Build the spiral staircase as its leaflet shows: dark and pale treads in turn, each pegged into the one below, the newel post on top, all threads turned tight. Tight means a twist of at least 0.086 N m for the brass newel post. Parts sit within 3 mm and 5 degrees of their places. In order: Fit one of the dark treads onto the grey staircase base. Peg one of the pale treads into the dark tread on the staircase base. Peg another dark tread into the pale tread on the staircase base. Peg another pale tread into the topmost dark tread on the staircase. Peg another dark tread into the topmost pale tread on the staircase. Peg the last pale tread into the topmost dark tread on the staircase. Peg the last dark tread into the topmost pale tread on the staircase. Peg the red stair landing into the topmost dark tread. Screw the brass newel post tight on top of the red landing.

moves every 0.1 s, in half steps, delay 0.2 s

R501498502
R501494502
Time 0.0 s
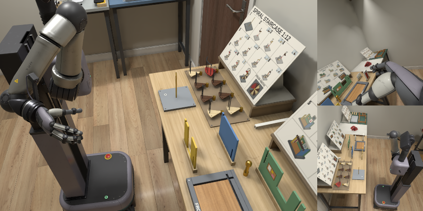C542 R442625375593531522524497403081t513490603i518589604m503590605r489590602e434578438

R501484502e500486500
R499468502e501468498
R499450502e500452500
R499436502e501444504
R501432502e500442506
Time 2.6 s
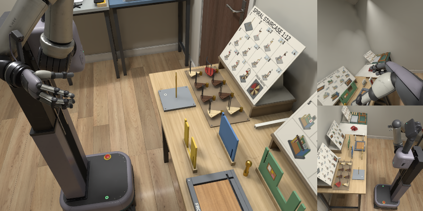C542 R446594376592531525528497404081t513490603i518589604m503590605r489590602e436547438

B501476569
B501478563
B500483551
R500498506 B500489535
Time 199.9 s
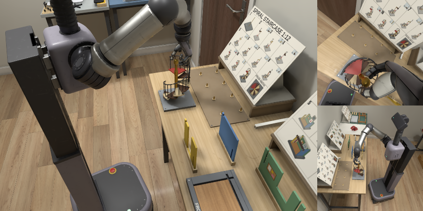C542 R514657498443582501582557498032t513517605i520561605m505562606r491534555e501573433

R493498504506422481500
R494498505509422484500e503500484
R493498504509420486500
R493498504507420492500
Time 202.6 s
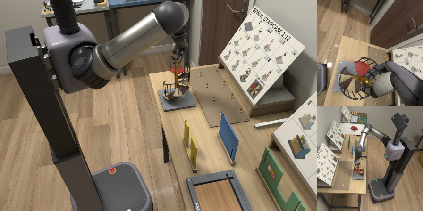C542 R513658498477591465550542576018t513524604i520554605m506555605r491534553e505577428

R500500492500646500500r500501498e455452538
R499500491500652500500e453456544
R497498491500652500500e454460549
R495498490498654499500m499493497r500501498e456468549
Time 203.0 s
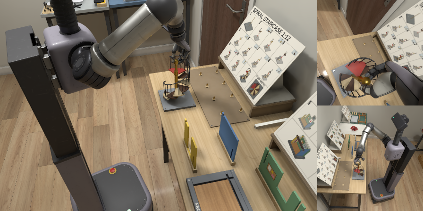C542 R513658498460590486585543531018t512524604i520554605m506555606r491535550e499570432

R493498489498652499500e458474548
R490500491498654499500e461482546
R490498493499652498500e466488544
R487500494500652500500e487500529
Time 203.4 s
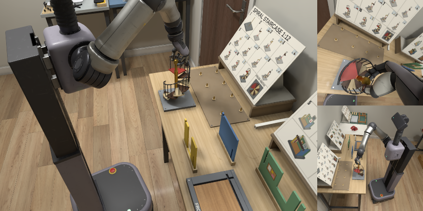C542 R514658498462590520580543458018t513524605i520554605m505555605r491536548e492565439

R487498496500652500500e509514511
R486500498500652500500e531528493
R485500500500652500500e540534485
R487500502500652500500e543536482
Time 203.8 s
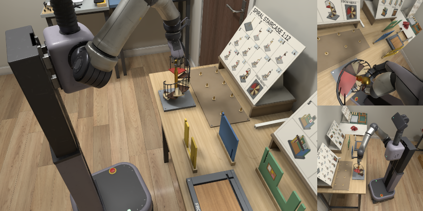C542 R513658497489590541524543413018t513524605i520555605m505554605r491536548e489564444

R486498504500652500500e544538478
R488498507500652500500e542538477
R489498507500652500500e539536476
R491500510500654500500e532532476
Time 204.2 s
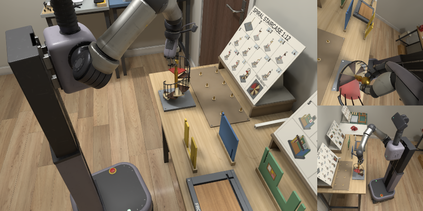C542 R513658498523590536452543423018t513523605i520554605m505554605r491536548e495569442

R493498510500654500500m501496499r500500499e526526477
R496498511500654500500e517516480
R499498510500652500500e510506482
R499500510500650500500e503498484
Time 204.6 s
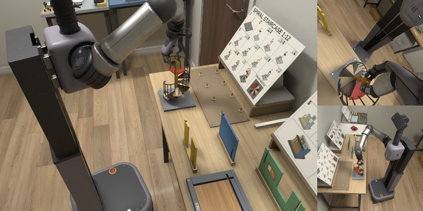C542 R513658498542590507411543483018t513523605i520554605m505553605r491536547e501574438

R501500509502646501500e495488488
R502500507502624501500e489482495
R501498504502596501500
R499498504500560500500
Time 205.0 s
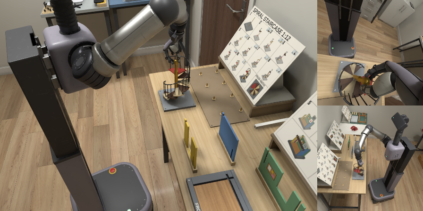C542 R513658498534590474427543553018t513523605i520553605m506554605r491536547e502575435

hold
hold
hold
hold
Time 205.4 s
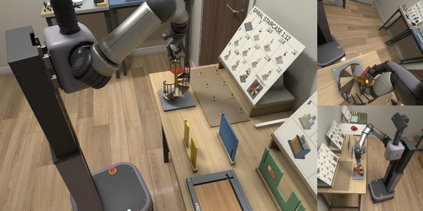C542 R513658498520591463456542579018t512523605i520553605m506554605r491536547e500572435

hold
Rt501507498i500498499m500497499
Rt500501500i500500501m500499500
Rt500499500i500502500m500502500
Rt500498500i500503500m500503500
Rt500497500i500504500m500504500
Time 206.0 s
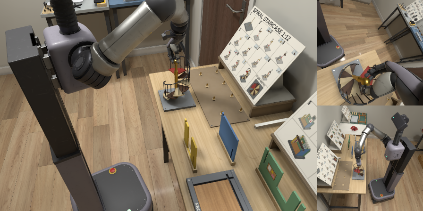C542 R513658499520591463457542580020t512521605i520554605m506554605r491536547e500572436

Rt501496500i500505500m500506500r500499502
Ri500504500r500498505
Rt501499500i500503500r500498505
Rr500499505
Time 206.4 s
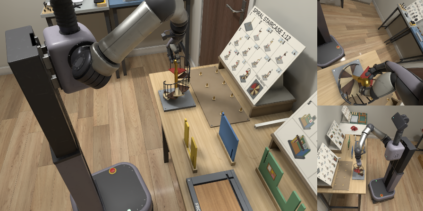C542 R512658499520591463457542580029t512518605i520559605m506560605r491535548e500572436

Rr500500504
R498500499500490500500
R496500499500470500500
R495500496500440500500
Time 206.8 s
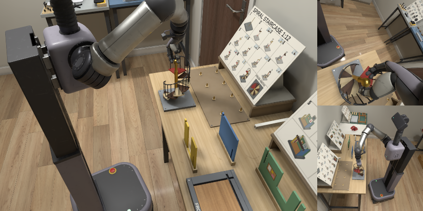C542 R512658499520591463457542580031t513517605i520561605m506561605r491534554e500572436

R493498496500404500500
R494500494500376500500
R494498492500358500500
R497500491500352500500
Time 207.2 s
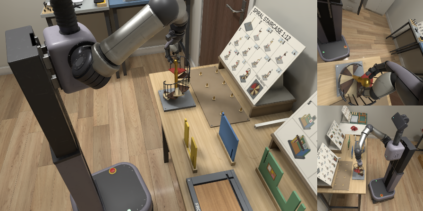C542 R512658498531591471433542561031t513517605i520561605m506561605r491534555e502574435

R499498491500350500500
R499498491500348500500
R500498492500348500500
R502500492500348500500
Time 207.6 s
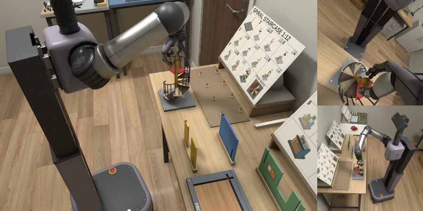C542 R512658498542591503410542494031t513517605i520561605m506561605r491534555e506580434

R504500493500348500500
R506500495500348500500
R505498497498348499500
R507498498498348499500
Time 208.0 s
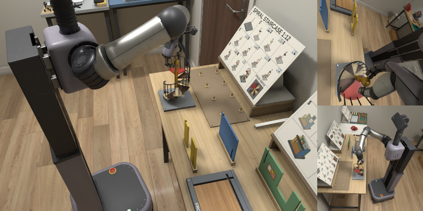C542 R513658497527590533443543430031t513517605i520561605m506561605r491534555e507584433

R506498500498348499500
R508500502500348500500
R507500504500348500500
R506500506500348500500
